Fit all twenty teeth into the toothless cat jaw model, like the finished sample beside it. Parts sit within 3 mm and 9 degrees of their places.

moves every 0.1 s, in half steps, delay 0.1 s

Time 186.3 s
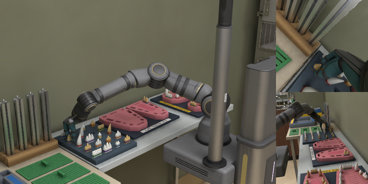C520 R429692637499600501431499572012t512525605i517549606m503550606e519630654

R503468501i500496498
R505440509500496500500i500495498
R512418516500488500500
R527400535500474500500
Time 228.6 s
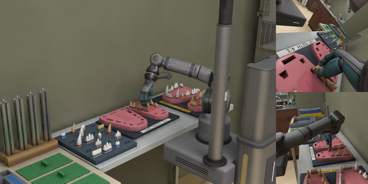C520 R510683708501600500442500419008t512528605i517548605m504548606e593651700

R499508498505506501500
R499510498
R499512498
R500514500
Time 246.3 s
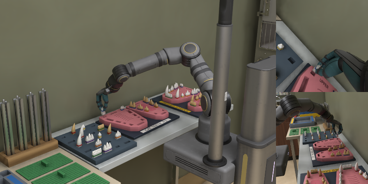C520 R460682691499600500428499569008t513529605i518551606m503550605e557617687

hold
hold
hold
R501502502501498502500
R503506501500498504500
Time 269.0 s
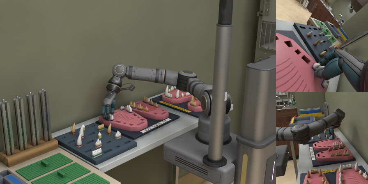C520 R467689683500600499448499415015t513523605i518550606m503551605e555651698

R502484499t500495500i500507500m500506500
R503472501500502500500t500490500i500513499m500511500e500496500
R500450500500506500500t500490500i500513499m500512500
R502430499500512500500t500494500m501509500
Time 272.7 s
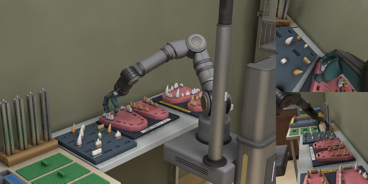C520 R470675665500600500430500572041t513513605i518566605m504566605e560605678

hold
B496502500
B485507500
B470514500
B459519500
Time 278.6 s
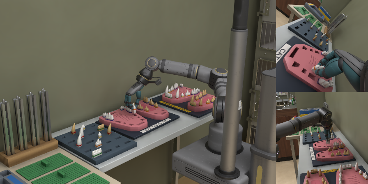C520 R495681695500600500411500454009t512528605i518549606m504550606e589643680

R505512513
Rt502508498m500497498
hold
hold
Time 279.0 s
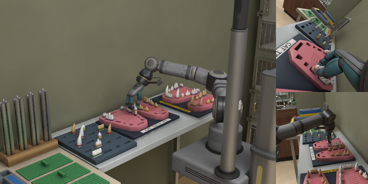C520 R496683697500600500415500447009t513528605i518549606m504550605e586646681

hold
R500500500500502500500
R500504500499506503500e505510501
R502508499
R502510499499506503500
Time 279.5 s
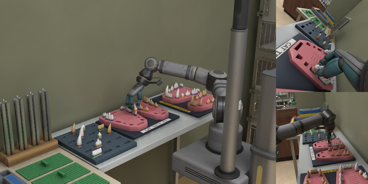C520 R496683697500600500415500447009t513528605i518549606m504549605e587646681

R502510499498504501500
R500512500
R500514500
R500514500
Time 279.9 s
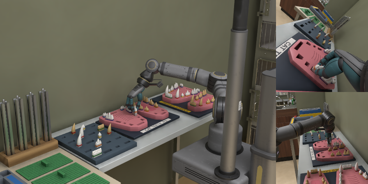C520 R496685697499600499414499450009t513528605i518549606m504549605e588647681

R500514500
R500514500
R501514502
R501512502
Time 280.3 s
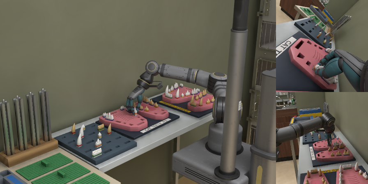C520 R496687697499600499414499450009t513528605i518549606m504549605e588648681

R501510502
hold
R500504500
hold
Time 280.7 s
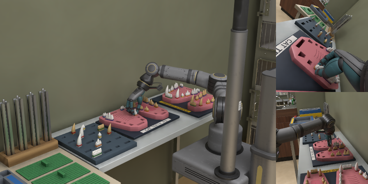C520 R496689697499600499414499450009t513528605i518549606m504550605e588649681

hold
R500500500t500504499i500497499m500499500
R500498500t501500500i500501500m500500501
Rt500499500m500501500
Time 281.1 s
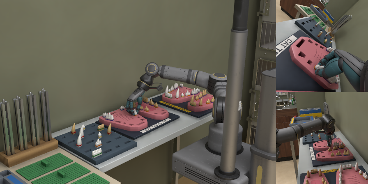C520 R496689697499600499414499450009t513528605i518549606m504550605e588649681

R501496502t500498500i500502500m500502500
Rt500498500i500502500m500502499
R501494502t500497500i500503500m500503500
R500486500t500493500i500509500m500508500
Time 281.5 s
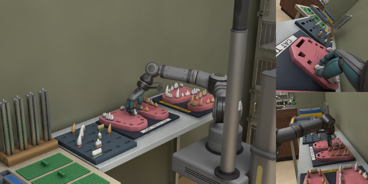C520 R496689697499600499414499450013t513526605i518551606m504552605e588649681

R499474498t500488499i500513499m500513500
R496456493500504500500i500512500
R491442484500510500500e505476497
R480448461500524500500t500497500i499503500
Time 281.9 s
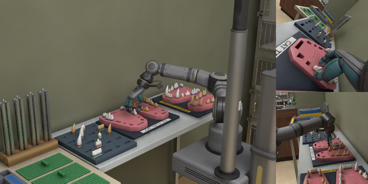C520 R496686697499600499413499450034t513516604i518562606m504563605e588647681

R469462437500540500500
R454480409500554500500
R443492385500562500500e505430485
R434498370500566500500
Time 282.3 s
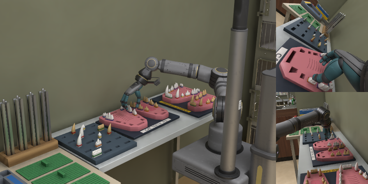C520 R492679689499600500406499465040t513513604i517565606m503565605e590641680

R430500363498566501500
R429500361498568501500
R431500360498568501500e413380437
R431500360498570501500e394392425
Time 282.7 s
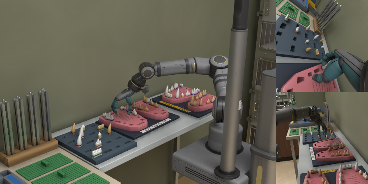C520 R481679670500600501400500499040t513513604i517565606m504565605e585626676

R429500361499570503500e380414417
R429498361499570503500e372438410
R428496364500570504500e366462408
R432494371499568503500e369484409
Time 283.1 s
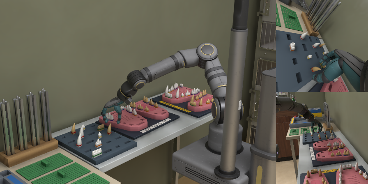C520 R470679649501600500406501534040t513513604i517565606m504565605e568611664

R440496384499566503500e378502413
R454496409501554502500e402512427
R469498435501540502500
R482498462501524502500
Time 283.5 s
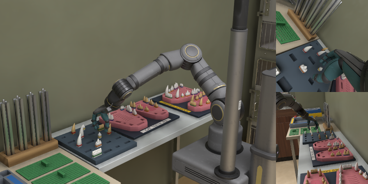C520 R461679630501600500423500564040t513513604i517565606m504565605e549610651

hold
hold
hold
hold
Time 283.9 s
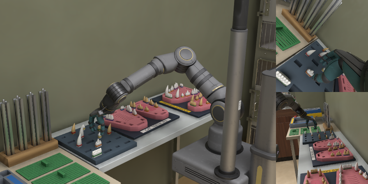C520 R458679626500600501430500572040t513513604i517565606m504565605e544611647

hold
R501524502t500506500i500494500m500495500
R504548502
R504568502m500495500
R503570501t500505500i500494500m500495500
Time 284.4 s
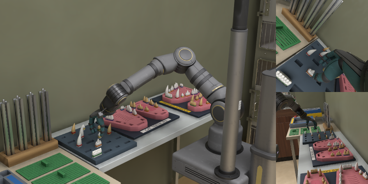C520 R458681626500600501430500572033t513517605i517561606m504562605e543612647

R501556502t500504500i500494500m500495500
R501536502t500504500i500494500m500495500
R501518502t500504500i500494500m500495500
Rt500504500i500494500m500495500
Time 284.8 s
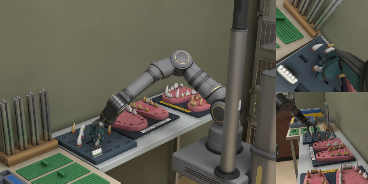C520 R458691626500600501430500572022t513521605i517555606m504556605e541615647

R501502502t500504500i500494500m500495500
Rt500504500i500493500m500495500
Rt500505500i500493500m500495500
Rt499500500i500499499m500495500
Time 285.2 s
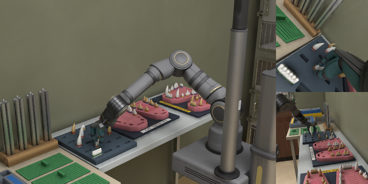C520 R458692626500600501430500572012t513525605i517549606m504551605e541615647

Rm500495500
Rt500505499i500493498m500499499
R503498501t501511497i500491498
R503486501
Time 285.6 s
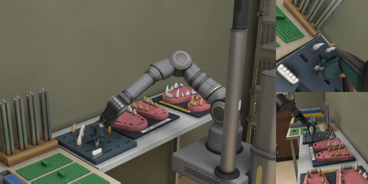C520 R458692626500600501430499572010t513525605i518548606m504547606e541615647

R502470503499496498500m500498499e511492507
R504442511499486498500t500508498i499491497e530480515
R509418523499472498500e552470526
R515408542498454501500t501508498e577464541
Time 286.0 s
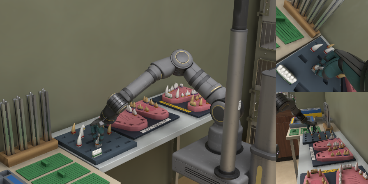C520 R458688626500600500429500570009t513526605i518547607m503549605e542614648

R521412557498438501500e592470555
R527434570498428501500e597490569
R529458578500422500500e592514576
R529478582501420502500e585540583
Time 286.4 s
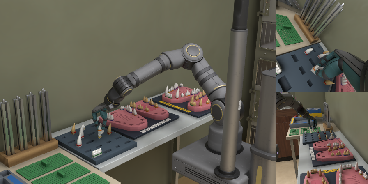C520 R461676633501600499412501548009t512526605i518546606m503548605e554609655

R529490582501420502500e576562583
R530494584499420503500e566580582
R530496584499420503500e553596576
R530498584499420503500e540602565
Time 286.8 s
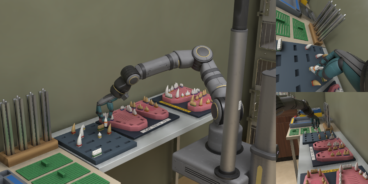C520 R466673645501600500400501509009t512526605i518546606m503548605e566617668

R531498586501420502500e523604552
R530500584500418500500
R530500584500418500500
R529504582500418500500t503509498
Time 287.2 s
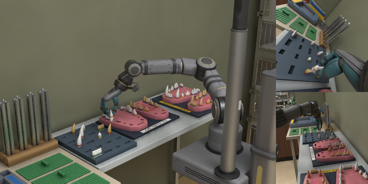C520 R470673658500600500405500468009t512526605i518546606m503548605e572632677

R531510582498418501500
R530530575498420501500
R526548568498424501500
R521556553501438502500
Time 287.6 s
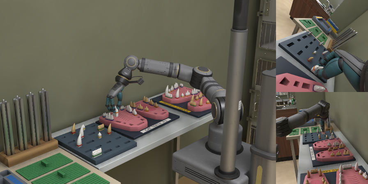C520 R475674670501600499427500432009t513526605i518546606m503548605e567642678

R515550538501454502500
R509534520501472502500
hold
hold
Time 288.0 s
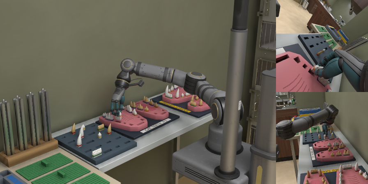C520 R477682677500600499449499414009t513526605i518546606m503548605e561647677

R501502502502498499500
hold
hold
hold
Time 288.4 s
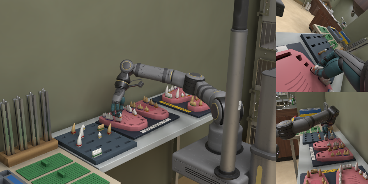C520 R477683677500600499451499413009t513526605i518546606m503548605e561647676

R497498499501506497500
R496500498500510496500
R496504498501510495500e496506500
R498508497500506496500
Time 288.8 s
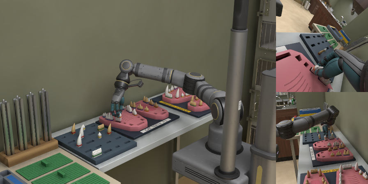C520 R477683677502600500449501414009t513526605i518546606m503548605e560647676

R499512498
R500514500
R500514500
R501514502
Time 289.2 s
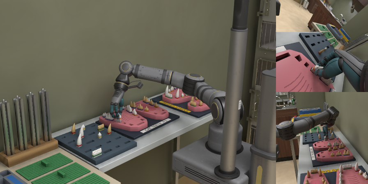C520 R477685677503600499447501415009t513526605i518546606m503548605e560648676

R503514501
R503514501
R502514499
R500512500
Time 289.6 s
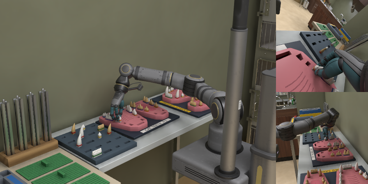C520 R477687677503600499447501415009t513526605i518546606m503548605e560649676

R500510500
hold
hold
hold
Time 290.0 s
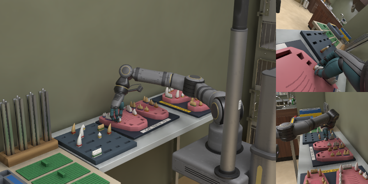C520 R477689677503600499447501415009t513526605i518546606m503548605e560650676

R501498502t501507498i499494498
Rt500502500i500498500m500499500
R501496502t500499500i500501500m500501500
Rt500499500i500501500m500502500
R500494500t500498500i500502500m500502500
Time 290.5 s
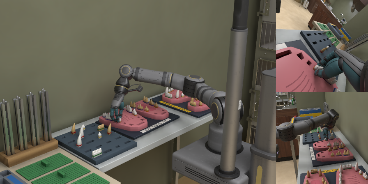C520 R477689677503600499447501415011t513525605i518547607m503548606e560650676

R500492500t500498500i500502500m500503500
R500484500t500495500i500507499m500506500
R500474500t500491500i500513499m500510500
R501456497500504500500t500489499i500516499m500513500
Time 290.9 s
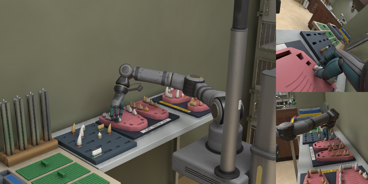C520 R477688677503600499447501415016t513522605i518550607m503552605e560649676

R499444494500512500500t500493499i499511499
R495448487500526500500t500498499
R488464479501542502500
R482480469501556502500e546482512
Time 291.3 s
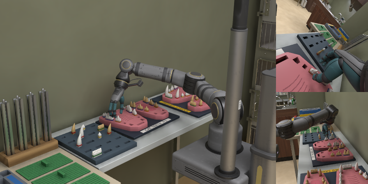C520 R477681676503600499443501418038t513513604i518564605m503564605e561646676

R478492462501566502500e546482512
R477496456501572502500e544476509
R475498452501574502500
R475498452499574503500
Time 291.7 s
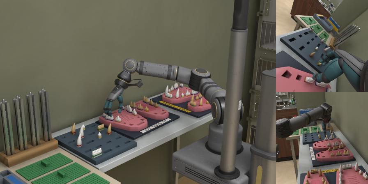C520 R473679671503600500420502440038t513514604i517565605m503565605e568642678

R474500450499574503500
R474500450499574503500
R475500452499574503500e493420472
R473500453499574503500e481418463
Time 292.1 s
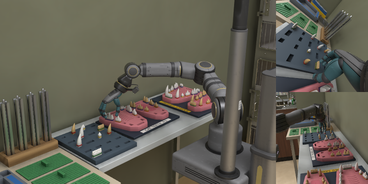C520 R469678664502600500403502474038t513514604i517565605m503565605e571633677

R473500453499574503500e469418453
R472500451501574502500e458420443
R472498451501574502500e448428438
R472498451501574502500e441442434
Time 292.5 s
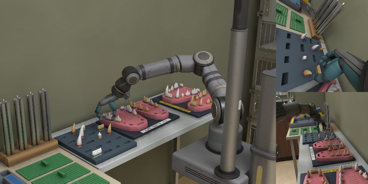C520 R465679657501600499401501513038t513514604i517565605m503565605e567621671

R473496453501574502500e437456435
R475496457502574503500e435470438
R478496462502570503500e437480442
R483496471502558503500
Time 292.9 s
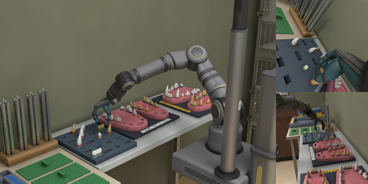C520 R461679649501600500413501549038t513514604i517565605m503565605e558613661

R488496479501542502500
R493498488501526502500
hold
hold
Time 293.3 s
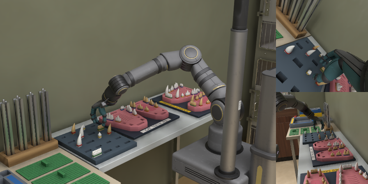C520 R458678645500600500429500570038t513514604i517565605m503565605e551612655

hold
hold
hold
R501524502499500498500t500505500i500496500m500495500
R502550503
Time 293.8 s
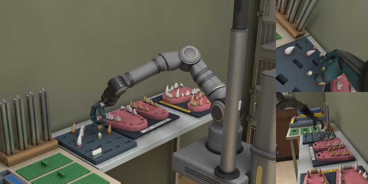C520 R458679645499600501430499572038t513514604i517565605m503565605e550612654

R502570503i500496500m500494500
R501574502t500504500i500496500m500494500
R503558501t500503500i500496500m500494500e484524509
R502538499t500503500i500496500m500494499
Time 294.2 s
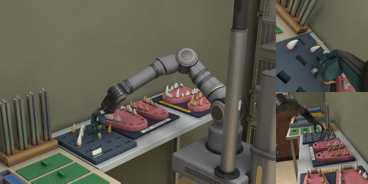C520 R458688645500600500430500572026t513520604i517559605m503557606e548614655

R501520502t500503500i500496500m500494499
R501508502t500503500i500496500m500495500
Rt499504500i500496500m500496500
Ri500496500m500496500
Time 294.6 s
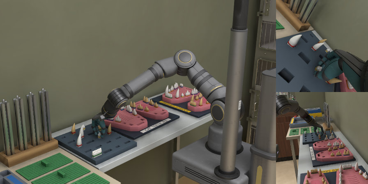C520 R458692645500600500430500572018t513523604i517555605m503551605e547617656

Rt500504500i500496500m500495500
Rt500504500i500495500m500495500
Rt500504500i500495500m500495500
Rt500499500i500495500m500500499
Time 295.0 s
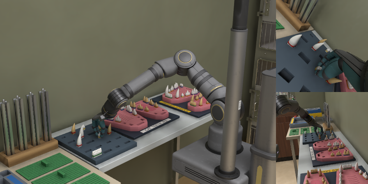C520 R458692645500600500430500572009t513526604i517550605m503547606e547617656

Rt500499500m500501499
Rt500505499i500498499m500498499
R501492502t501509498i500498499m500496500
R501478502500498500500t501507499i500500499m500497500
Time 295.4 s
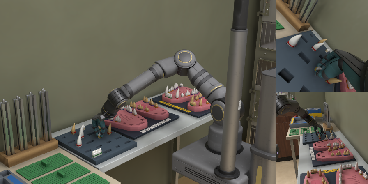C520 R458692645500600500430500572008t513526605i517548605m503546605e547617656

R507454508500492500500i500498499
R516428516500482500500i500497499
R530412531500468500500e573462523
R544408548500452500500e599466535
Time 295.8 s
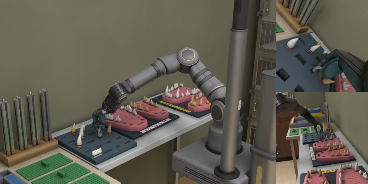C520 R459685646500600500427500568007t513528605i518549605m503546606e549614656

R558422564499440498500e614482550
R568448574499434498500t500505498m501497498e622504559
R573470578498432501500t500506498i500496498e620528565
R575486582498430501500t500508498i500494498m500495498e615552568
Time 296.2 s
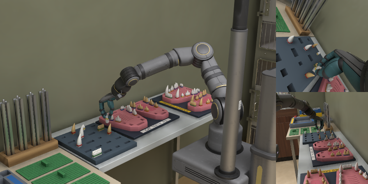C520 R468674655501600500410501544007t513528605i518548605m503545606e565610662

R576492583498430501500e607572565
R576494583501430502500i499495499e598588561
R576496583501430502500
R576498583501428502500
